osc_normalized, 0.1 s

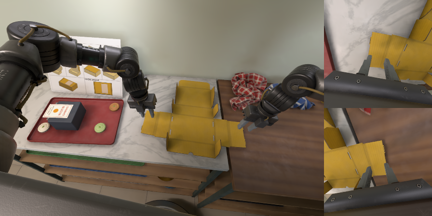R 534 -278 70, -1 16 -99, 4 -99 -16, 36. L 519 158 69, 0 -16 -99, 3 -99 16, 36. Base. Head 11 53. Camera 122 14 671, 59 11 -80, 19 -98 0

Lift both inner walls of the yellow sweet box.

[0.000, -0.023, -0.070, -0.007, -0.007, 0.000, 0.34, -0.002, 0.022, -0.070, 0.009, -0.001, 0.003, 0.35, 0.000, 0.000, 0.000, 0.000, 0.000]
